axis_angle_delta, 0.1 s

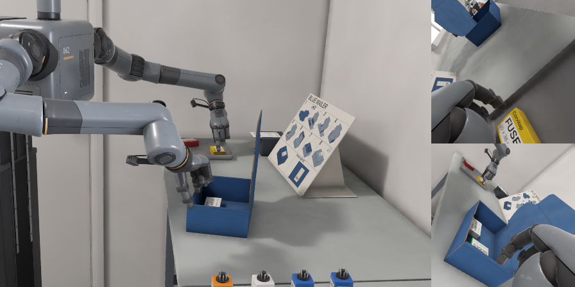R 529 -234 148, 21 22 -95, 17 95 26, 32, tips 16 13 123, 26 79 125, 6 44 75, -13 40 67. L 448 589 46, 13 5 -99, -36 93 0, 63, tips 17 8 123, 29 -101 125, 6 -44 75, -13 -40 67. Base. Camera 757 -1373 600, -16 95 -27, 98 18 5

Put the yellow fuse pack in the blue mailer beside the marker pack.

right position: 0.0 0.0 0.0; gripper: 3.2; thumb: 0.0 0.0 0.0; index: 0.0 0.0 0.0; middle: 0.0 0.0 0.0; ring: 0.0 0.0 0.0
left position: 0.0 0.0 -2.0; rotation: 0.68 -0.73 0.03 0.2; gripper: 6.4; thumb: 0.0 0.0 0.0; index: 0.0 0.1 0.0; middle: 0.0 0.1 0.0; ring: 0.0 0.0 0.0
base: 0.0 0.0 0.0
